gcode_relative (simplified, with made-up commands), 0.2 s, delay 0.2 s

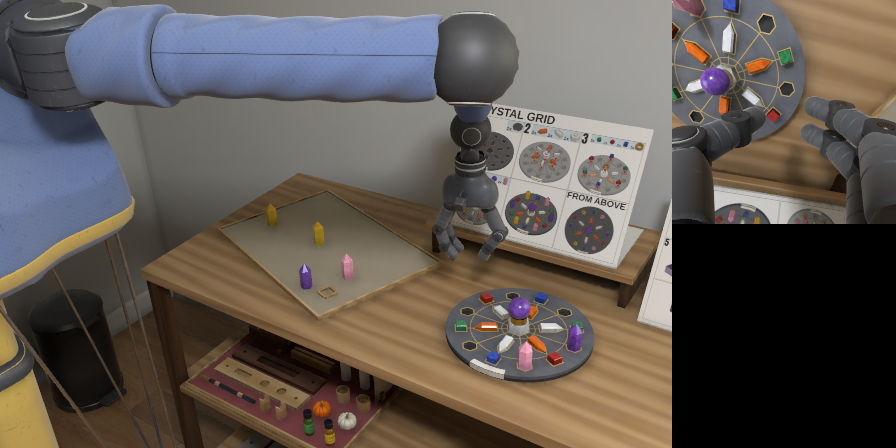R 693 -513 179, 0 -1 -100, -26 96 -1, 37, tips 0 -30 176, 15 29 178, -15 29 178. Base. Camera -412 -1238 981, 62 62 -48, 68 -73 -7

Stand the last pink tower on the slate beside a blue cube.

G91 G1 X-4.7 Y34.8 Z2.0 A-0.3 B-0.2 C8.1 S36.5
